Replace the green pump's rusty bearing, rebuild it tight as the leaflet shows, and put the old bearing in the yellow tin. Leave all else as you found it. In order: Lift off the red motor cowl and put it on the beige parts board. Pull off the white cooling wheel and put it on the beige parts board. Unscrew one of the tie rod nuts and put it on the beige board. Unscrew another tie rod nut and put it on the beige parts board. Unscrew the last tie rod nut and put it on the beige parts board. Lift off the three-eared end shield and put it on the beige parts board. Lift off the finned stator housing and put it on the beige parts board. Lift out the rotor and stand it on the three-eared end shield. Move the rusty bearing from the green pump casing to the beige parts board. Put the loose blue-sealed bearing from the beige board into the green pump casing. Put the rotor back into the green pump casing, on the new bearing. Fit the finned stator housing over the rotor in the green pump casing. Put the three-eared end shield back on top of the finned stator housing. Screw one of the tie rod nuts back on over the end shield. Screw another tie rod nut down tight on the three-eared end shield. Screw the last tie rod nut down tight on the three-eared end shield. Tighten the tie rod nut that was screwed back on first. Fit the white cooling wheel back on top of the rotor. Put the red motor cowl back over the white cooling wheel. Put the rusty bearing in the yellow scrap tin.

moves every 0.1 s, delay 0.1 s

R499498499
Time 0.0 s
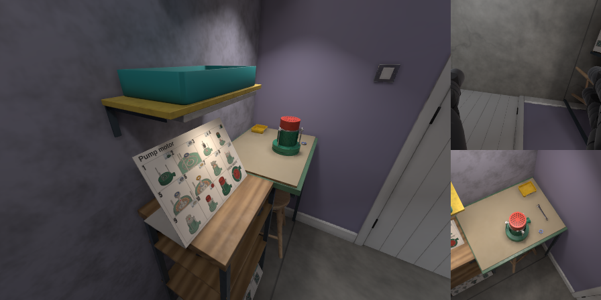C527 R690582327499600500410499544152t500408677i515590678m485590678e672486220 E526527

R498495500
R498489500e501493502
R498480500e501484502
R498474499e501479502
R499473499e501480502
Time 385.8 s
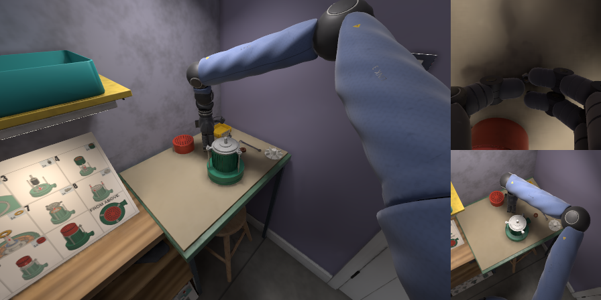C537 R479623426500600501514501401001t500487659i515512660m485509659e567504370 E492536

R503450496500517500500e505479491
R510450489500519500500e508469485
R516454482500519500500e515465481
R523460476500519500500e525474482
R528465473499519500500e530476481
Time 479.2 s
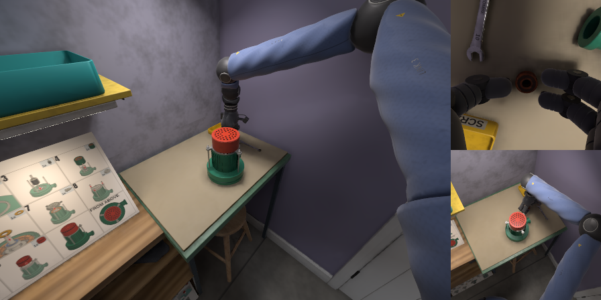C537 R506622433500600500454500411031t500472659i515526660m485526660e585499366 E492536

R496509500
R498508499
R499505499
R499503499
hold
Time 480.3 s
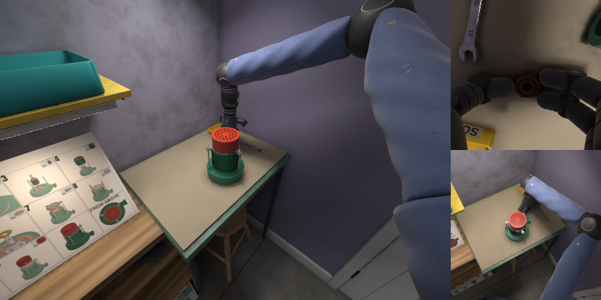C537 R505627433500600500455500411025t500476659i515524660m485524660e584502367 E492536

R499499499i500496500m500496500
R499499499500499500500t500498500i500496500m500501500
Ri500496501m500501500
R499499499500501500500t500500499i500500501m500499499
R500497499t500504498i500499499m500496499
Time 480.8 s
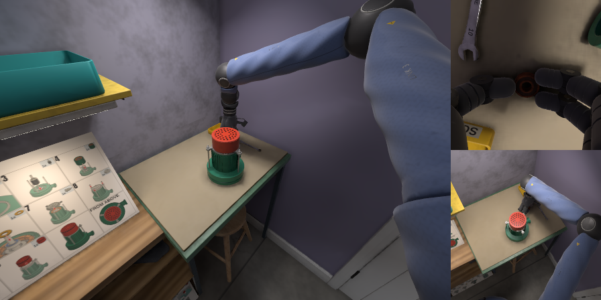C537 R505627433500600500455500411022t500476659i515519660m485523660e584502367 E492536

R500496499t500506498i500498498m500494498
R499494498t500504499i500498499m500496499
R499493498i500498499
R499490499t500505497i500497498m500495498
R499488501500501499500
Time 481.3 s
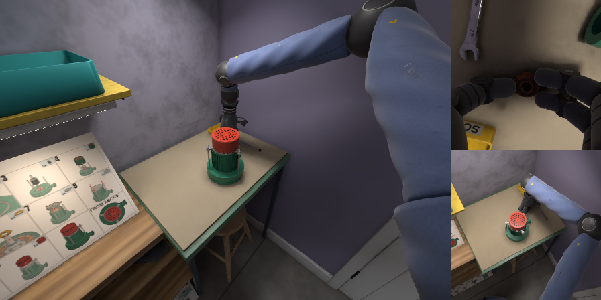C537 R505625433500600500454500411021t500477659i515519660m485522660e584501367 E492536

R495484508500503499500t500506498m500494498
R490482518500504500500
R485484530500505500500e469501506
R482486538501506500500
R479487541501506499500
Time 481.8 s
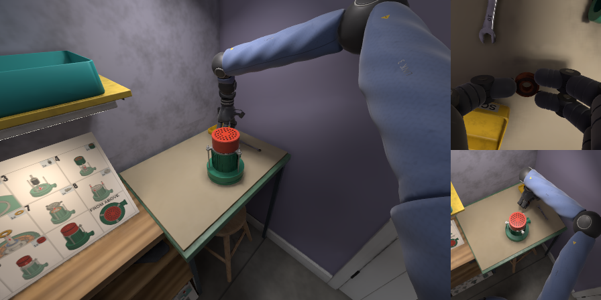C537 R501618441500600499449499414020t500477659i515519660m485522661e576499368 E492536

R479488541501506499500t500506496i500496499m500493497
R480489539501505500500t500507496
R483492535501505500500t500508495i500495498m500492496
R488498524501504500500t500508496
R493504512501503499500
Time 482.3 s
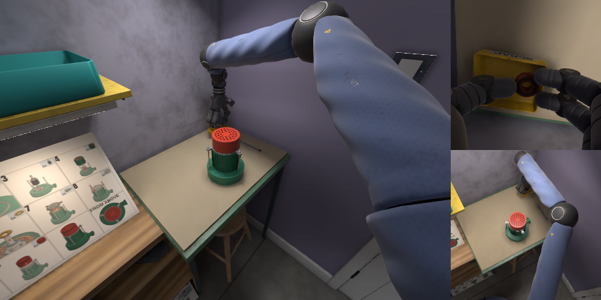C537 R492613463500600499440499420020t500478659i515519660m485522661e552506371 E492536

R498503504
Rt500507496i500496498m500493496
Rt500505497i500497499m500494497
R500499499501500500500
R499499499
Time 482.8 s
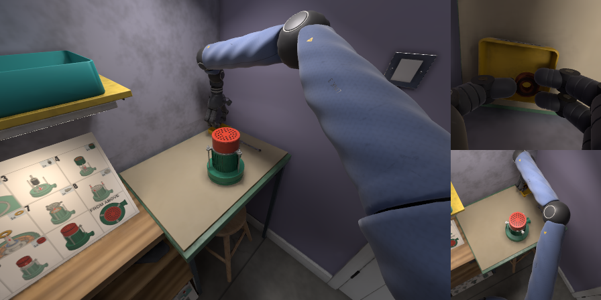C537 R490614466500600499438500421020t500478659i515519660m485522660e546509372 E492536

hold
R499499498
R500502499500502500500
R500505500500503500500
R499509501500504500500
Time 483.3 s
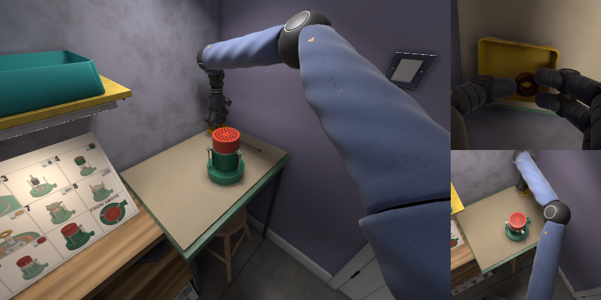C537 R490615467500600500437500422020t500478659i515519660m485522660e547509372 E492536

R498511501500505500500
R499511500501504500500
R499510500501503500500
R500507499
R499505498
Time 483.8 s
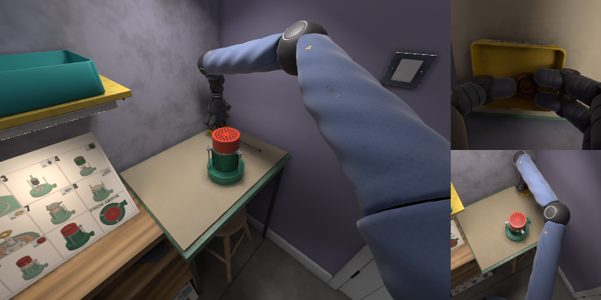C537 R490621468500600500432500427020t500478659i515519660m485522660e547513374 E492536

hold
Rt500506496m500494497
R499500499t500507496m500493497
Rt500508496i500497499
Rt500506497m500494498
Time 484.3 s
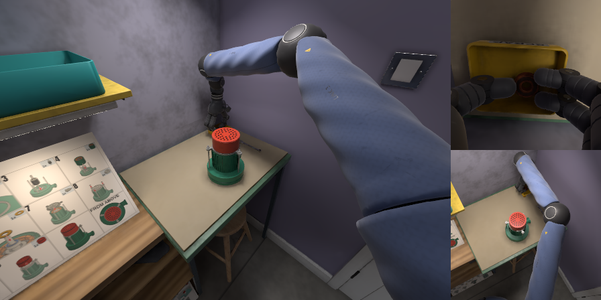C537 R490622468500600500431500427020t500477659i515518660m485522660e547515374 E492536

R499500499500498500500t500502499i500499500m500498499e492502500
R499500499500497499500t500499500i500501500m500501500
R499500498500499499500t500497500i500503500m500502500
R499500498500502500500t500496500i500504500m500504500
R500498498t500495500i500505500m500506501
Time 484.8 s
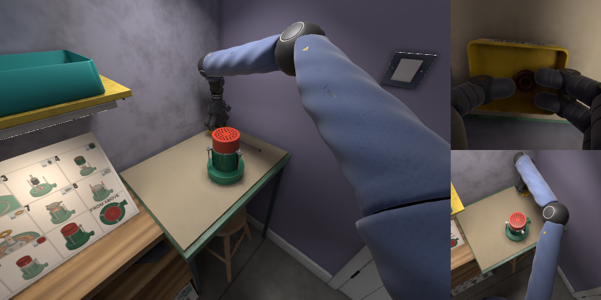C537 R490622468500600500433499426022t500476659i515519660m485522659e546513374 E492536

R499496498t500489501i500516500m500515502
R499493498501500499500t500487506i500525511m500526515
R499488498t500484514i500522516m500525518
R499482498t500487515i500514515m500522517
R499475499i500503507m500513509
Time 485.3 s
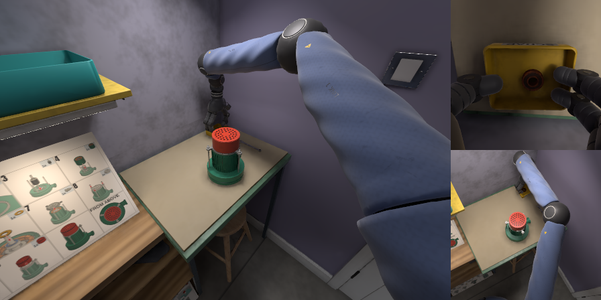C537 R490619467500600500432500427064t500459669i515546673m485547675e547512373 E492536

R499465499t500496504
R501456498i500498500m500495499
R505449495m500489496
R509446490m500490496
R515450485
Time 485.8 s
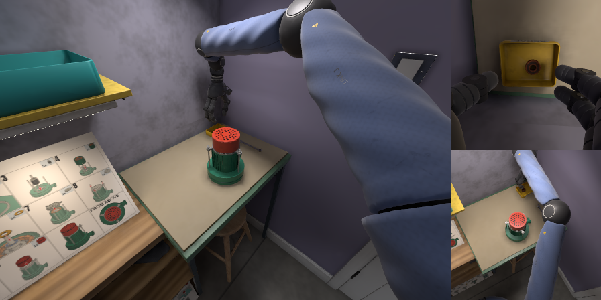C537 R491597466500600501432500427072t500453676i515546677m485548678e546502369 E492536

R519459481e515474489
R517471483e512480491
R511481488e505486493
R504491494e497494497
hold
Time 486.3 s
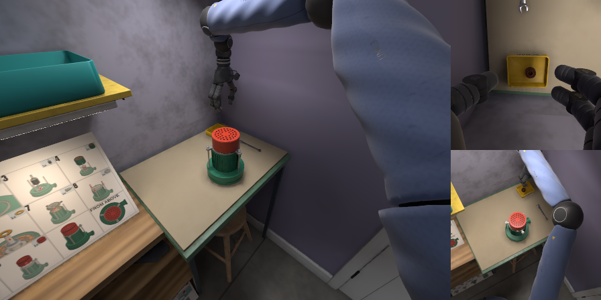C537 R499581459500600501432500427070t500453675i515546677m485546677e555487363 E492536

hold
R500499498
hold
hold
hold
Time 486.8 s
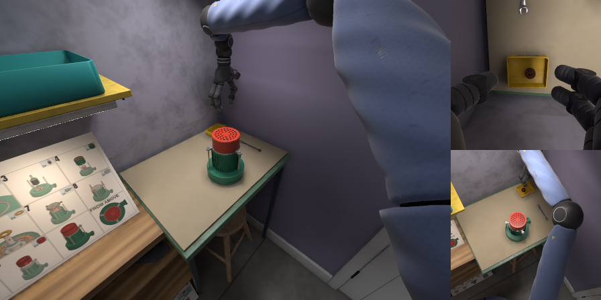C537 R499581459500600500432500427070t500453675i515546677m485546677e555486362 E492536

hold
hold
hold
hold
hold
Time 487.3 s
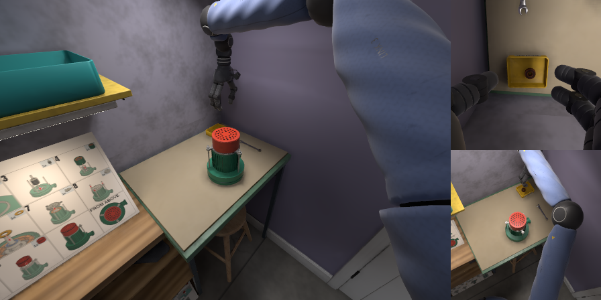C537 R499581459500600500432500427070t500453675i515546677m485546677e555486362 E492536

hold
hold
hold
hold
hold
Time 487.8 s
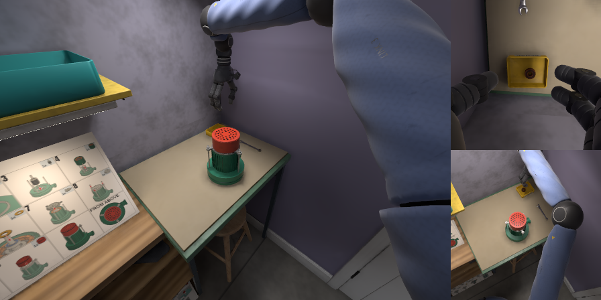C537 R499581459500600500432500427070t500453675i515546677m485546677e555486362 E492536

done
